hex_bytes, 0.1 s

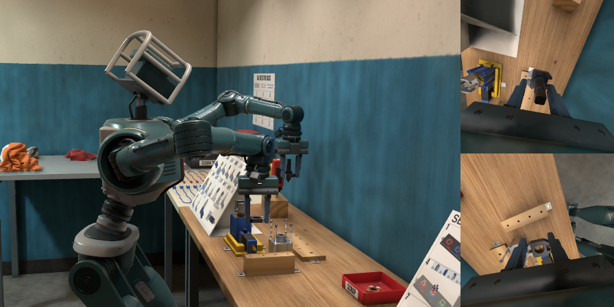R 83 397 1493, 1 100 0, -100 1 -7, 42. L 215 334 1864, -1 100 1, 97 0 24, 42. Base. Camera 548, 0 14 99, 100 -2 0

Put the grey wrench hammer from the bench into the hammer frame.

6E180D7AC8047F67C5B66800800800800800800B66800800800
